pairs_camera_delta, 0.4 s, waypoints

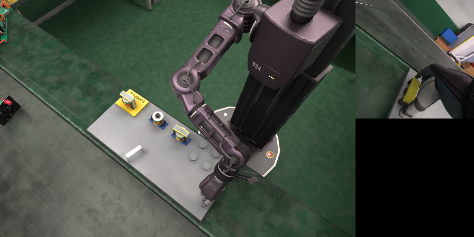R 113 260 796, 0 48 88, -70 63 -34, 50, tips 13 -4 105, 13 82 105, 5 37 62, -8 34 55, -18 32 50. Base. Camera 1617, 0 -48 -87

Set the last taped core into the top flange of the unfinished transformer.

position x=-1 y=+0 z=+1 grip=-10 thumb thumb_x=+0 thumb_y=+9 thumb_z=+0 index index_x=+0 index_y=-9 index_z=+0 middle middle_x=+0 middle_y=+0 middle_z=+0 ring ring_x=+0 ring_y=+0 ring_z=+0 little little_x=+0 little_y=+0 little_z=+0 | base forward=+0 left=+0 turn_left=+0.0
